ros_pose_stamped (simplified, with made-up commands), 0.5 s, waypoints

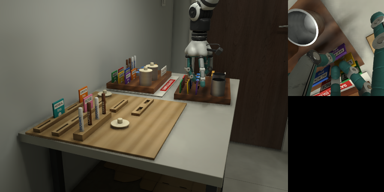R 464 -361 890, -2 -1 -100, 100 8 -2, 12, tips 0 -15 147, 93 -30 144, 9 11 147, -9 10 147, -93 -30 144. Base. Camera 292 701 1174, 33 -88 -33, -93 -36 1
pose: {position: {x: 0.4642, y: -0.3608, z: 0.8904}, orientation: {x: -0.678, y: -0.735, z: 0.010, w: 0.005}}
gripper: {position: 0.0125}
thumb: {thumb_x: 0.0000, thumb_y: -0.0152, thumb_z: 0.1467}
index: {index_x: 0.0926, index_y: -0.0300, index_z: 0.1437}
middle: {middle_x: 0.0087, middle_y: 0.0106, middle_z: 0.1470}
ring: {ring_x: -0.0089, ring_y: 0.0105, ring_z: 0.1469}
little: {little_x: -0.0929, little_y: -0.0302, little_z: 0.1436}
base: {forward: 0.0000, left: 0.0000, turn_left: 0.000}

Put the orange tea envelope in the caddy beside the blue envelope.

pose: {position: {x: 0.4655, y: -0.3590, z: 0.8925}, orientation: {x: -0.678, y: -0.735, z: 0.010, w: 0.006}}
gripper: {position: 0.0143}
thumb: {thumb_x: 0.0000, thumb_y: -0.0160, thumb_z: 0.1465}
index: {index_x: 0.1118, index_y: -0.0363, index_z: 0.1299}
middle: {middle_x: 0.0097, middle_y: 0.0133, middle_z: 0.1468}
ring: {ring_x: -0.0097, ring_y: 0.0131, ring_z: 0.1467}
little: {little_x: -0.1117, little_y: -0.0364, little_z: 0.1299}
